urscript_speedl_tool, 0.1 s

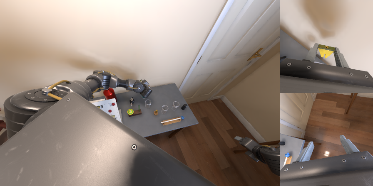R 590 590 64, 42 84 34, 63 0 -77, 81. L -6 646 580, -24 48 85, 77 -44 47, 49. Base. Head 32 54. Camera 817, 0 81 58, 100 0 0

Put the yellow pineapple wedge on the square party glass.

speedl(in_tool([0.000, 0.000, 0.000, 0.00, 0.00, 0.00]), a=5) # right
rq_move(67) # right
speedl(in_tool([-0.100, 0.087, -0.038, 0.20, 0.41, 0.52]), a=5) # left
rq_move(145) # left
set_base([0.000, 0.000, 0.00])
set_head([0.00, 0.00])
